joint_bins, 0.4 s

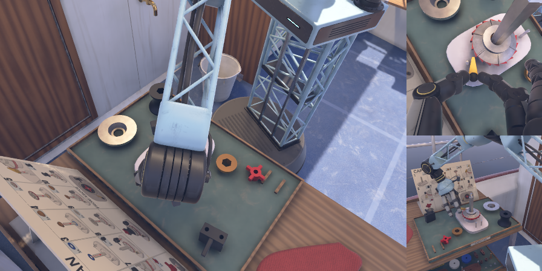R joints -24 64 25 66 141 -85 67, 698 378 99, -14 -50 -86, -98 19 5, 13, tips 0 -20 175, 30 97 175, 0 16 178, -30 97 175. Torso joints 585. Camera 820 709 699, -33 -51 -79, -88 47 7

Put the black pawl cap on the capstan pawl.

128 129 128 128 128 128 128 0 128 128 128 128 128 128 128 128 128 128 128 128 128
